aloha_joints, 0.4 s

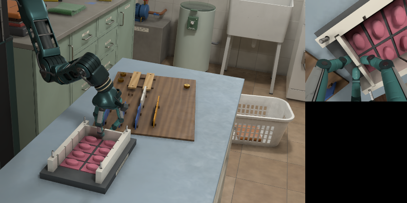R joints 36 35 85 31 -98 125, 518 -261 54, -2 -10 -99, -88 -47 6, 24, tips 0 -21 152, 17 10 152, -18 10 152. Torso joints 673. Base. Camera 984 -1466 800, -22 87 -44, 96 28 8
[0.621, 0.607, 1.491, 0.535, -1.703, 2.174, 0.16, 0.000, -0.021, 0.152, 0.017, 0.010, 0.152, -0.018, 0.010, 0.152, 0.673, 0.000, 0.000, 0.000]

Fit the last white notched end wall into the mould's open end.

[0.621, 0.629, 1.524, 0.540, -1.750, 2.202, 0.16, 0.000, -0.020, 0.152, 0.017, 0.010, 0.152, -0.017, 0.010, 0.153, 0.673, 0.000, 0.000, 0.000]
